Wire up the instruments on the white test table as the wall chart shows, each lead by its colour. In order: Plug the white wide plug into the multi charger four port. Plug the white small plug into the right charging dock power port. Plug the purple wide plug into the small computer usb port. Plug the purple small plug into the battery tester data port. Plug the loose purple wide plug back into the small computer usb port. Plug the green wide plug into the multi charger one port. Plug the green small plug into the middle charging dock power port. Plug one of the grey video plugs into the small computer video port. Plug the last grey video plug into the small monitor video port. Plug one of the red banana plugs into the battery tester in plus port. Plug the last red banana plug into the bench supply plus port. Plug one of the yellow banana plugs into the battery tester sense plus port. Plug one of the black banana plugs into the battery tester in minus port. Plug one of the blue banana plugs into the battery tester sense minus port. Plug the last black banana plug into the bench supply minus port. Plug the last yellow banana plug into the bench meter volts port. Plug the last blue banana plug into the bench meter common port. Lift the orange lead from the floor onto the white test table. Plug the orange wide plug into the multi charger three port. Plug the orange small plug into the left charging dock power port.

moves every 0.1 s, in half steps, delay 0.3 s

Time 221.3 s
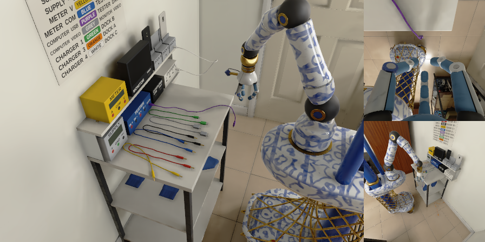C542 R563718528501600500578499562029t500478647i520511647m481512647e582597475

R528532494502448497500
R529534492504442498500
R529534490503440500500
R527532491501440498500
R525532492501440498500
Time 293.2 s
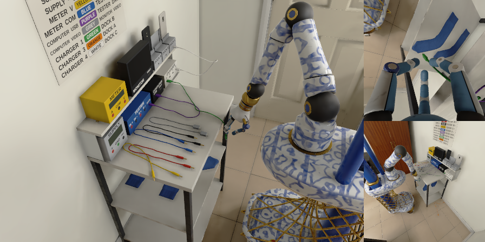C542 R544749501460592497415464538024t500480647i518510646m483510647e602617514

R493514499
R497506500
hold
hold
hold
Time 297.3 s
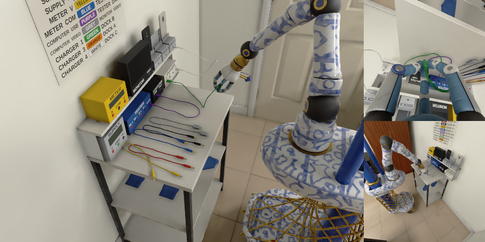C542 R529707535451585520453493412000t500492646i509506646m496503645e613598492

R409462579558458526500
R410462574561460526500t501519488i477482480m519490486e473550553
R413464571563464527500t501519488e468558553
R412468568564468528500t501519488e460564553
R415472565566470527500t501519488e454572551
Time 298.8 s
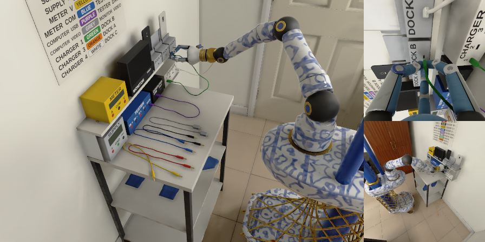C542 R478687576405514529497586449000t500492645i510505645m496503645e595633522

R486504502497510510500t502520487
R483504502496514512500t502520487
R485502503496514512500t502520487
R489502504t502520487
R492502504t502520487
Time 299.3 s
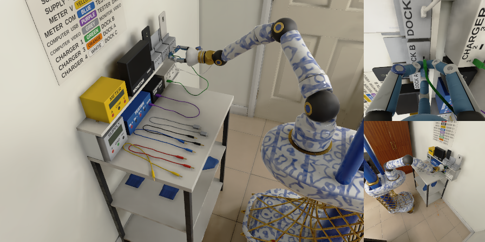C542 R476688576406510534490585448000t500492645i510505645m496503645e593634522

R495500503t502520487
R492500504t502519488m516491489
Rt502519488i477482480
Rt502519488
Rt502519488
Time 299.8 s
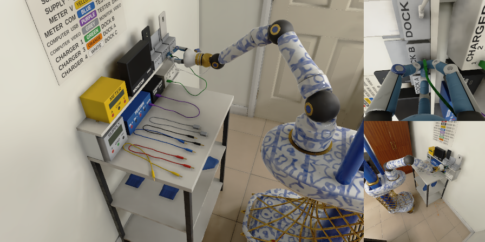C542 R474688577408507538484583447000t500492645i510505645m496503645e590636522

Rt502519487m516492489
Rt502523485i472479474m519490486
R492500504498496499500t502525482i470478470m522488483
R489500507498492499500t502525482
R487500507t502524483i471478472
R484500508500498497500t502524483
R481500508t502523484
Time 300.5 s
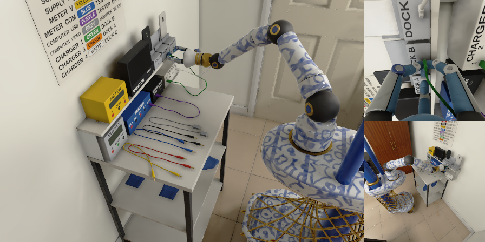C542 R473688577408507538484583447000t500492645i509505645m496503645e590636522

R481502508t502523484
Ri471482475m527483474
hold
R487502507
hold
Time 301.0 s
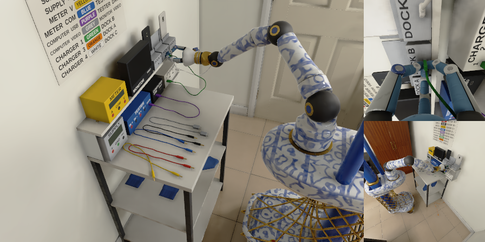C542 R472687577407508535487583446000t500493645i509506645m496503645e589637522

Rt500517489i478484483m521487483
R492502504t500506497i492494495m508495495
R496502502t500499500i501500500m499500500
R499502502t500499500i501500500
R500502500t500498500i501500500m499501500
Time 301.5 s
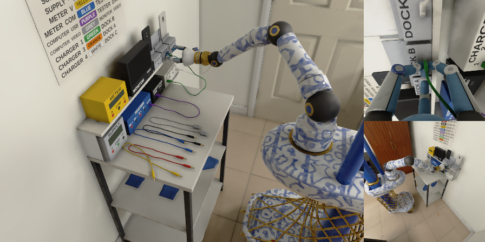C542 R472687577407508535487583446000t500493644i508508645m497503644e589637522

R503500500t500498500i502500500m498501500
R507500498t500494500i505502500m493504500
R514500496t500486501i512505500m486508501
R521498493t500486502i510504501m486507502e519492502
R527496488t500491501m490505502
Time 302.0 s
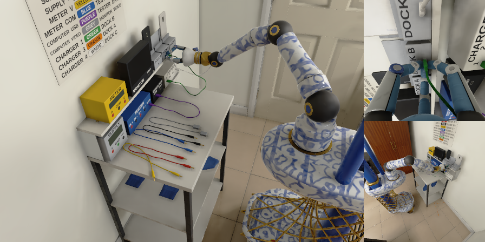C542 R472688577407508535487583446004t500490645i510509646m494504644e590637522

R534496486t500497501
R544496484i501500500
R551494481
R555494480e541474494
R552496480498500499500
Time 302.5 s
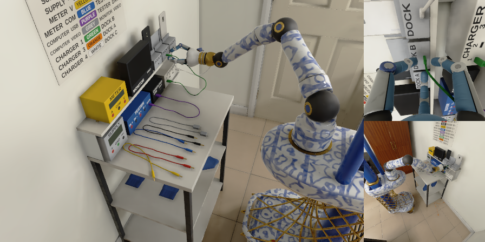C542 R477687575407508535487583446032t500475646i521513646m480512646e594633522

R538496484492500494500
R523498487482502483500
R514500483473506473500
R514504476463512466500
R516508464455518464500
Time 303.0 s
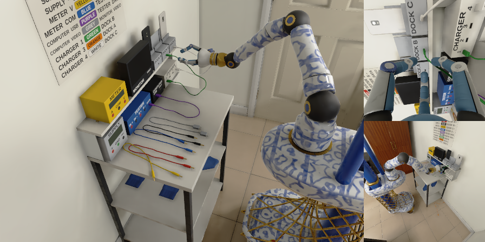C542 R490686570407510536487583445033t500475647i521513646m479512646e603625519

R515512456452524464500
R515514446447530468500
R515516436444534471500
R518518430442540474500
R516520426442544479500
